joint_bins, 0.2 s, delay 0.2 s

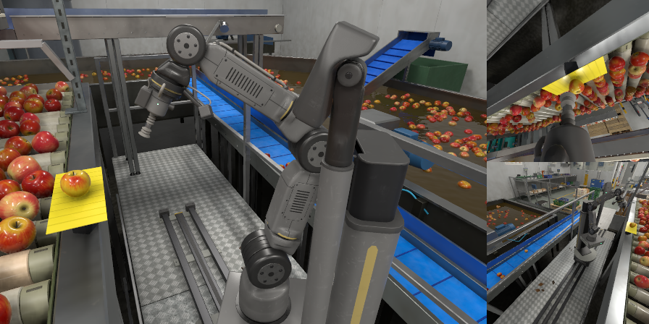R joints -20 -24 -3 81 1 93 4, 315 73 1164, 46 19 -87, -25 97 8, 40. Torso joints 209. Base. Camera 33 634 1395, 12 -89 -44, -99 -14 0

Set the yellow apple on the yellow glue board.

done
